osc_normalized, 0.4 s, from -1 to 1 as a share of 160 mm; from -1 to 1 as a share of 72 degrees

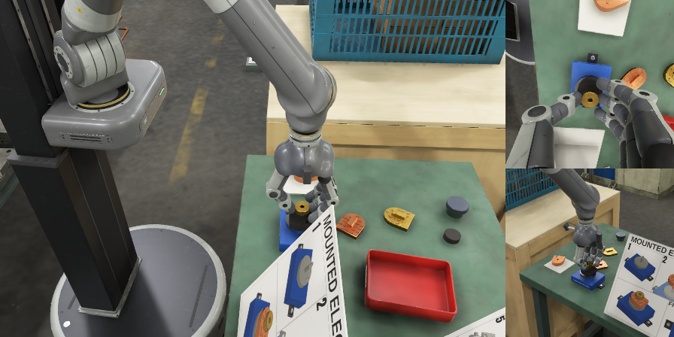R 534 -163 911, 3 1 -100, 99 15 3, 27, tips 0 -25 175, 30 20 177, 0 24 178, -30 21 177. Base. Camera 535 -818 1586, -12 74 -66, 99 14 -2

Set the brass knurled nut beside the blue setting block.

[0.001, 0.006, 0.006, -0.001, -0.004, 0.515, 0.85, 0.000, 0.000, 0.000, 0.000, -0.007, 0.000, 0.000, -0.007, -0.001, 0.000, -0.006, 0.000, 0.000, 0.000, 0.000]
